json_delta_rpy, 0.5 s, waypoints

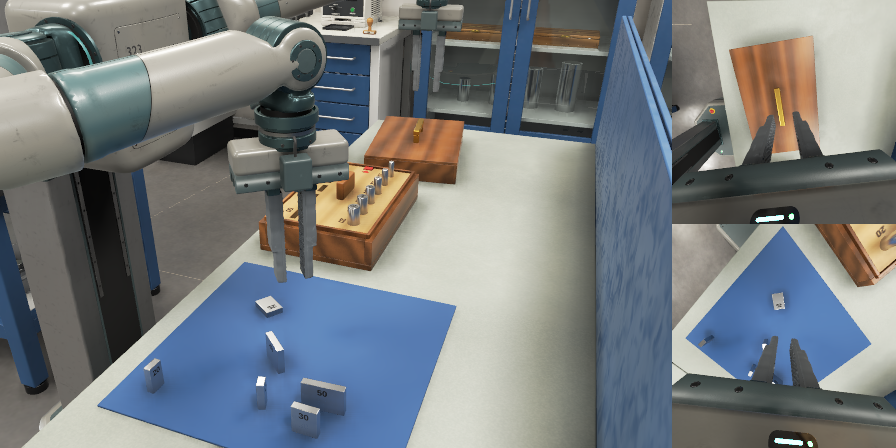R 523 -314 103, 0 1 -100, 79 61 1, 22. L 531 402 164, 0 0 -100, 99 11 0, 32. Base. Camera 788 -891 484, -30 84 -45, 94 34 0

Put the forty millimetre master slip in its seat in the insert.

{"right": {"position": {"x": -1.1, "y": -62.7, "z": -47.5}, "rotation": {"roll": -0.4, "pitch": -0.1, "yaw": 8.7}}, "left": {"position": {"x": 0.0, "y": -0.1, "z": 0.0}}}
